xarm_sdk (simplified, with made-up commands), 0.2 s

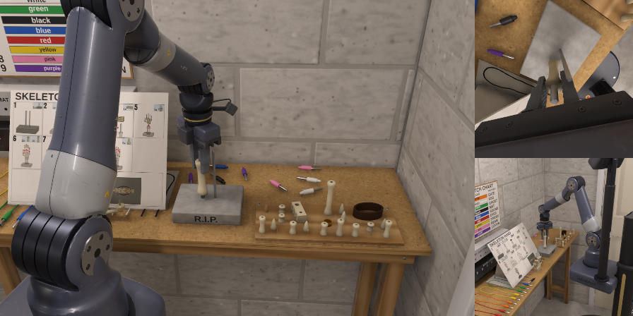R 501 -31 130, 0 0 -100, -52 -86 1, 25. Base. Camera -329 -404 674, 82 28 -50, 31 -95 -1
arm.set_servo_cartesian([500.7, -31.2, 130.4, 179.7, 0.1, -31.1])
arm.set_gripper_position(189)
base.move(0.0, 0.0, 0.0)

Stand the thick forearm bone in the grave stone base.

arm.set_servo_cartesian([500.8, -30.3, 117.9, 179.8, 0.1, -31.1])
arm.set_gripper_position(1)
base.move(0.0, 0.3, 0.0)
